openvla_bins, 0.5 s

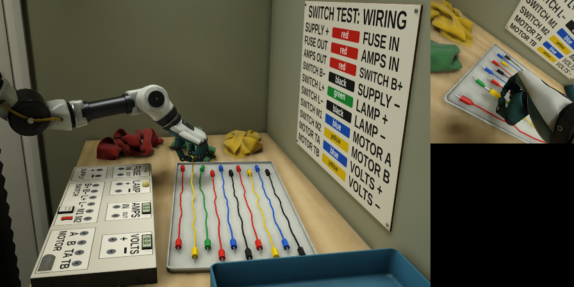R -62 56 1275, 0 93 37, 100 -3 6, 0, tips 18 37 106, 19 53 108, 6 45 63, -10 42 56, -22 42 51. Base. Camera 503, 0 -95 -31

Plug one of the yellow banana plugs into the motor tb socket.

123 70 65 78 101 95 0 128 130 127 129 125 127 128 128 128 128 128 128 128 128 128 128 128 128
